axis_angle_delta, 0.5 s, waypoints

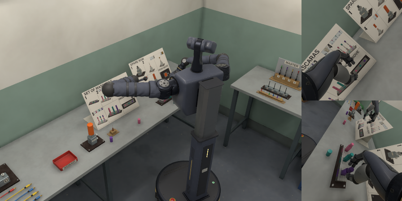R 525 -138 100, 0 4 -100, -5 100 4, 26, tips 15 27 125, 24 67 125, 7 67 125, -10 40 66, -21 40 59. L 468 280 170, 0 -1 -100, -100 0 0, 31, tips 15 -24 125, 24 -70 125, 7 -70 125, -10 -41 66, -22 -39 60. Base. Camera -1287 996 1494, 72 -36 -59, -45 -89 0

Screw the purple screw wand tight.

right position: 0.2 0.2 0.2; rotation: -0.03 -0.01 1.00 62.9; gripper: 2.5; thumb: 0.0 0.0 0.0; middle: 0.0 0.0 0.0; ring: 0.0 0.0 0.0; little: 0.0 0.0 0.0
left position: 0.0 0.1 0.0; thumb: -0.1 0.0 0.0; index: 0.0 0.0 0.0; middle: 0.0 0.0 0.0; ring: 0.0 0.0 -0.1; little: 0.0 0.0 0.0
base: 0.0 0.0 0.0
